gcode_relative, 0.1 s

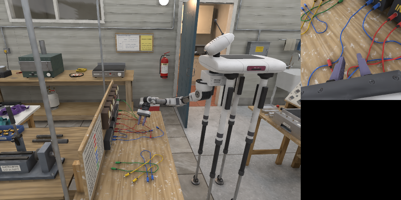R 751 -12 103, 30 58 -76, 89 -46 0, 32. Base. Camera 806 1383 889, -9 -92 -37, -100 9 1

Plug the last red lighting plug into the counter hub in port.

G91 G1 X-17.0 Y-0.7 Z-5.2 A0.0 B-0.2 C5.5 S31.7
